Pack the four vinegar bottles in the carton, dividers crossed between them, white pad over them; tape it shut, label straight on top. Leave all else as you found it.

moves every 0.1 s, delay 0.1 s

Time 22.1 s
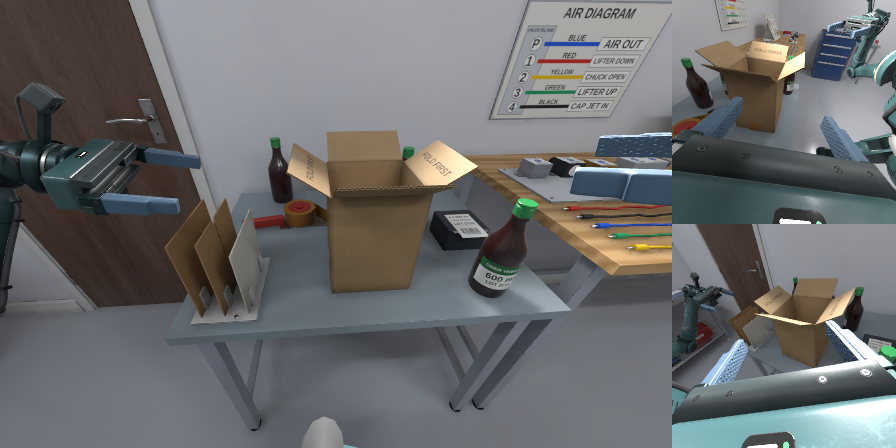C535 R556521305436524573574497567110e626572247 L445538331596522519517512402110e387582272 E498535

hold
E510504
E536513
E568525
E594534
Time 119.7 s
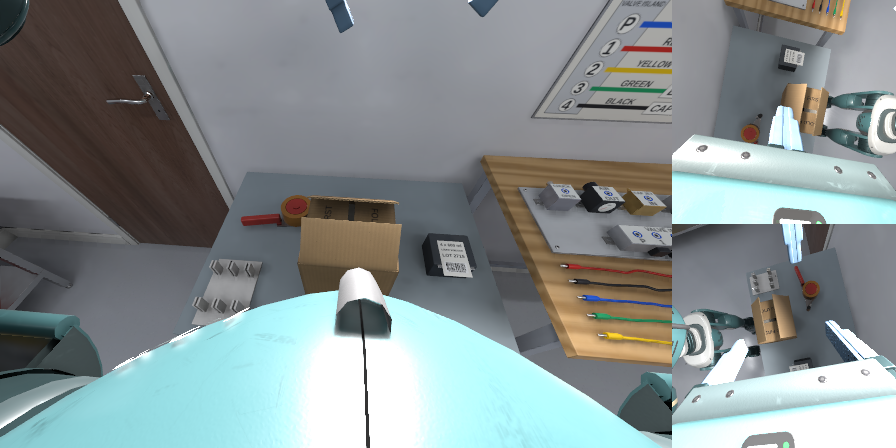C553 R533515342450587504508500600109e599513292 L503527355547588494488500401000e426505310 E505552

hold
hold
R500502500 L500502500
R500506500e500506500 L500506500e500506500
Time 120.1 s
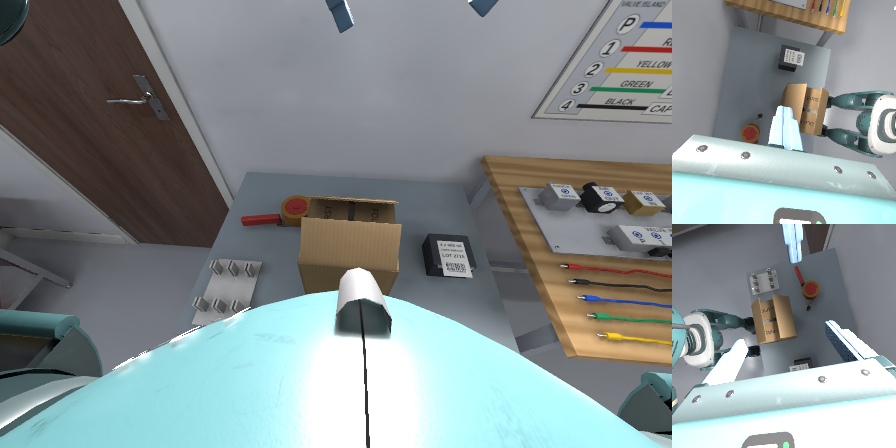C553 R533515342450587504508500600109e599513292 L503527355547588494488500401000e425505311 E505552

R500511500e500511500 L500511500e500512500
R500516500e499516500 L500516500e501516500
R500519500e500520500 L500519500e500519500
R500524500e501523500 L500524500e499522500
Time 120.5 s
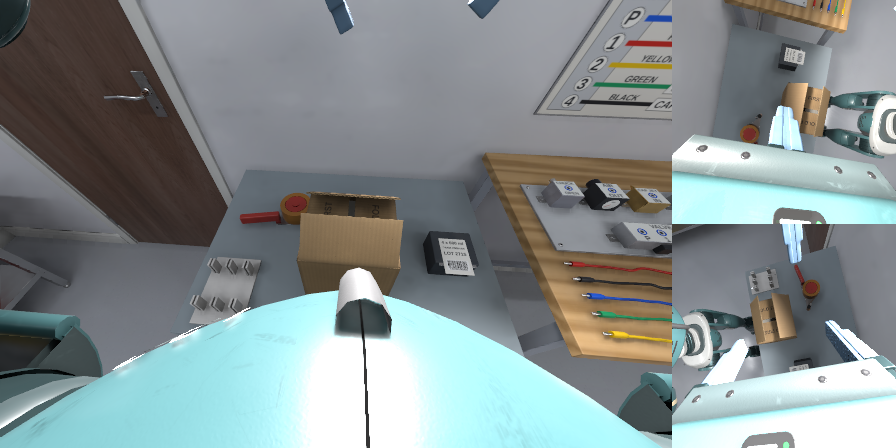C553 R533516341450587504508500600109e599514292 L503527355547588494488500401000e425506311 E505552

R500526500e502524500 L500526500e498524501
R500524500e501523500 L500524500e499523501
R500520500e500520500 L500520500e500520500
R500520500e500520500 L500520500e500520500
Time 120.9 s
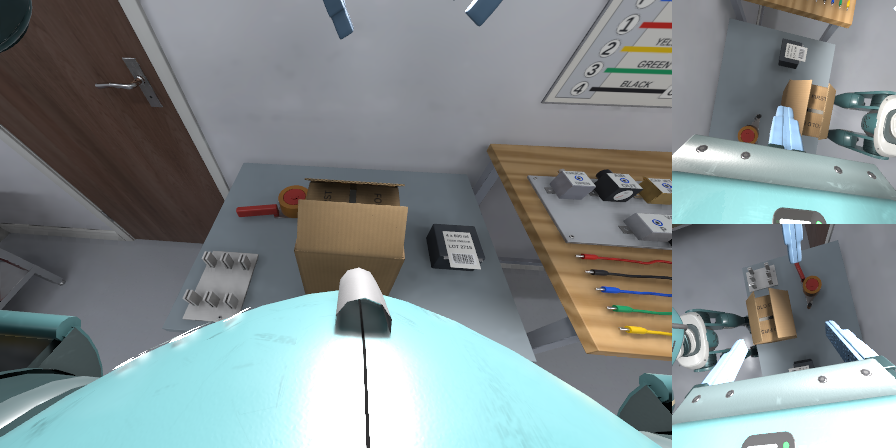C553 R533517341450587504508500600109e599515292 L503528355547588494488500401000e425507311 E505552

R500519500e500519500 L500519500e500519500
R500519500e500519500 L500519500e500519500
R500520500e500519500 L500520500e500519500
R500520500e500520500 L500520500e500520500
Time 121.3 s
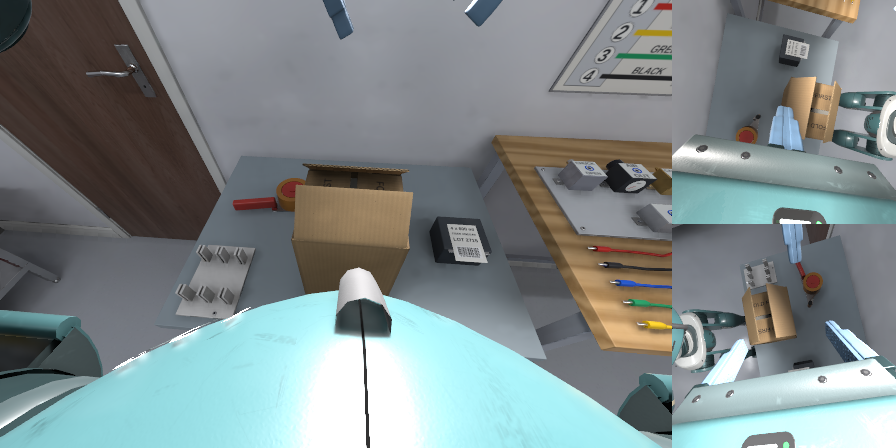C553 R533517342450587504508500600109e599515292 L503528355547588494488500401000e425507311 E505552

R500519500e500519500 L500519500e500520500
R500518500e500519500 L500519500e500519500
R500518500e500519500 L500519500e500519500
R500519500e500519500 L500518500e500518500
